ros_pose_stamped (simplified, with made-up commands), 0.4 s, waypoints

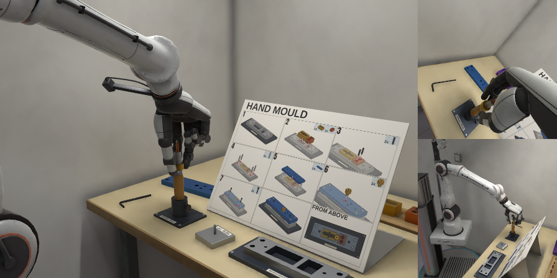R 555 -58 140, 0 -1 -100, 100 5 0, 30, tips 21 41 176, 34 92 178, 9 92 178, -14 57 94, -30 55 85. Base. Camera -320 -501 466, 89 37 -26, 37 -93 -2
pose: {position: {x: 0.5551, y: -0.0579, z: 0.1395}, orientation: {x: 0.688, y: 0.725, z: -0.001, w: 0.003}}
gripper: {position: 0.0302}
thumb: {thumb_x: 0.0215, thumb_y: 0.0408, thumb_z: 0.1763}
index: {index_x: 0.0338, index_y: 0.0922, index_z: 0.1777}
middle: {middle_x: 0.0090, middle_y: 0.0922, middle_z: 0.1777}
ring: {ring_x: -0.0142, ring_y: 0.0573, ring_z: 0.0936}
little: {little_x: -0.0303, little_y: 0.0554, little_z: 0.0847}
base: {forward: 0.0000, left: 0.0000, turn_left: 0.000}

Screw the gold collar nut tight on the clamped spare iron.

pose: {position: {x: 0.5552, y: -0.0580, z: 0.1394}, orientation: {x: 0.530, y: 0.848, z: 0.003, w: 0.002}}
gripper: {position: 0.0304}
thumb: {thumb_x: 0.0215, thumb_y: 0.0410, thumb_z: 0.1763}
index: {index_x: 0.0338, index_y: 0.0919, index_z: 0.1777}
middle: {middle_x: 0.0090, middle_y: 0.0920, middle_z: 0.1777}
ring: {ring_x: -0.0142, ring_y: 0.0576, ring_z: 0.0935}
little: {little_x: -0.0303, little_y: 0.0557, little_z: 0.0844}
base: {forward: -0.0002, left: -0.0001, turn_left: 0.000}
